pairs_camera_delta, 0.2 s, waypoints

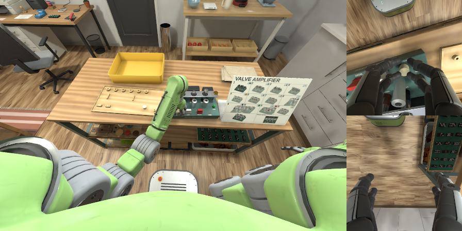R 600 236 570, 0 52 86, 1 -86 52, 126, tips 18 -74 147, 18 74 147, -18 74 147, -18 -74 147. L 26 -22 734, 3 45 89, -94 -29 18, 11, tips 18 13 146, 18 -13 146, -18 -14 146, -18 14 146. Base. Camera 1479, 0 -52 -86

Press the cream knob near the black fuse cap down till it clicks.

R: position x=+0 y=+0 z=+0 index index_x=+0 index_y=+0 index_z=+0 middle middle_x=+0 middle_y=+0 middle_z=+0 ring ring_x=+0 ring_y=+0 ring_z=+0 | L: position x=+0 y=+6 z=+8 rotation rx=+0.0 ry=+0.0 rz=+0.0 grip=-9 thumb thumb_x=+0 thumb_y=-4 thumb_z=-1 index index_x=+0 index_y=+5 index_z=-1 middle middle_x=+0 middle_y=+6 middle_z=-1 ring ring_x=+0 ring_y=-4 ring_z=+0 | base forward=+0 left=+0 turn_left=+0.0
